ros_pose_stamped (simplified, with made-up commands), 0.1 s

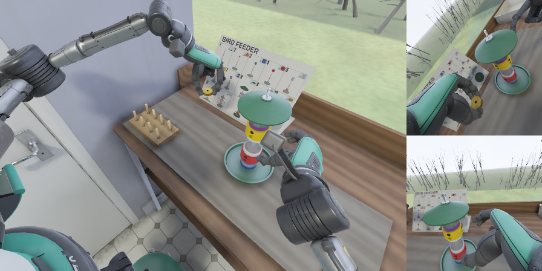R 516 -89 1182, 33 63 -70, 94 -26 21, 76, tips 15 1 124, 24 93 125, 6 93 125, -10 40 66, -21 39 60. L 556 161 1206, 0 0 -100, -84 54 -1, 23, tips 15 -25 125, 24 -62 126, 6 -64 125, -10 -43 56, -22 -41 51. Base. Camera 200 -159 1538, 48 47 -74, 69 -73 -1
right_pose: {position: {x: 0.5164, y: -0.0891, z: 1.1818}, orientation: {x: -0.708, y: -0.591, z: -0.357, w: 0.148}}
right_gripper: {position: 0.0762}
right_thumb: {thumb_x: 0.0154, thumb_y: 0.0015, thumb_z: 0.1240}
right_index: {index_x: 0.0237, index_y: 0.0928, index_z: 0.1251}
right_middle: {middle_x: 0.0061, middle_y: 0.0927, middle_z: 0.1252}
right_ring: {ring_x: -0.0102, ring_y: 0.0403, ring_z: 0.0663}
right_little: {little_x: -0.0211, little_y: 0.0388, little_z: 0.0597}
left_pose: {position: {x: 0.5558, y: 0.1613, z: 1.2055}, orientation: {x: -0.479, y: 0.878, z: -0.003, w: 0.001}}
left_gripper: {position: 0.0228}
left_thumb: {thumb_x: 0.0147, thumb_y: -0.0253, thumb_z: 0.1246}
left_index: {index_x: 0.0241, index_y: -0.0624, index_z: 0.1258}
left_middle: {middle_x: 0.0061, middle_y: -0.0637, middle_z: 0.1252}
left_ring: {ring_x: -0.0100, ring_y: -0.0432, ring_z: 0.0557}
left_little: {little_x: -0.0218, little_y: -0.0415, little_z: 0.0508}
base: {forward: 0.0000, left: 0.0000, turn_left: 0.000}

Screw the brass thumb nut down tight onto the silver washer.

right_pose: {position: {x: 0.5278, y: -0.0721, z: 1.1442}, orientation: {x: -0.742, y: -0.498, z: -0.416, w: 0.170}}
right_gripper: {position: 0.0760}
right_thumb: {thumb_x: 0.0154, thumb_y: 0.0013, thumb_z: 0.1240}
right_index: {index_x: 0.0237, index_y: 0.0932, index_z: 0.1250}
right_middle: {middle_x: 0.0062, middle_y: 0.0933, middle_z: 0.1251}
right_ring: {ring_x: -0.0103, ring_y: 0.0406, ring_z: 0.0659}
right_little: {little_x: -0.0210, little_y: 0.0392, little_z: 0.0594}
left_pose: {position: {x: 0.5587, y: 0.1208, z: 1.2434}, orientation: {x: -0.545, y: 0.839, z: -0.002, w: 0.002}}
left_gripper: {position: 0.0078}
left_thumb: {thumb_x: 0.0169, thumb_y: -0.0404, thumb_z: 0.1207}
left_index: {index_x: 0.0223, index_y: -0.0521, index_z: 0.1224}
left_middle: {middle_x: 0.0060, middle_y: -0.0587, middle_z: 0.1232}
left_ring: {ring_x: -0.0104, ring_y: -0.0426, ring_z: 0.0558}
left_little: {little_x: -0.0214, little_y: -0.0415, little_z: 0.0508}
base: {forward: -0.0001, left: 0.0001, turn_left: 0.000}
